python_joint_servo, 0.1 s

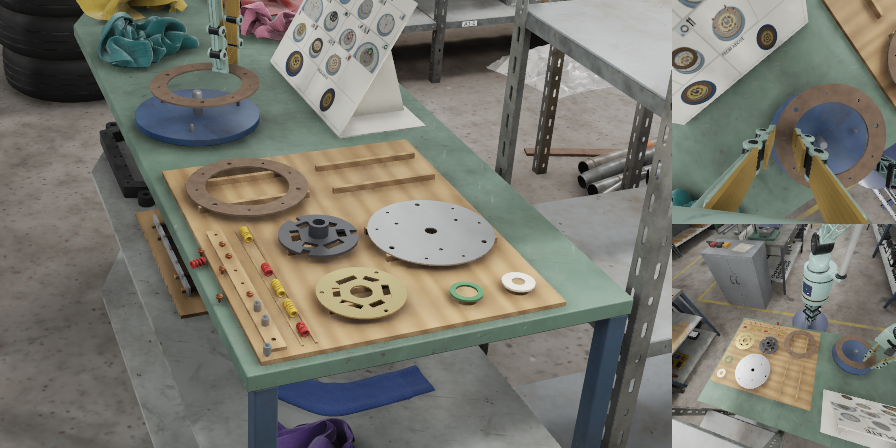R joints -65 46 90 -1 43 71, 397 784 111, 2 2 -100, -9 -100 -2, 33. Torso joints 164. Base. Camera 1235 -1117 919, -26 83 -50, 95 32 4
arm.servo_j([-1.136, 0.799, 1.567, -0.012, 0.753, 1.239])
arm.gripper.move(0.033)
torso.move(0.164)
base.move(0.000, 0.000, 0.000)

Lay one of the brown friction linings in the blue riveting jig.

arm.servo_j([-1.146, 0.826, 1.571, 0.012, 0.730, 1.266])
arm.gripper.move(0.024)
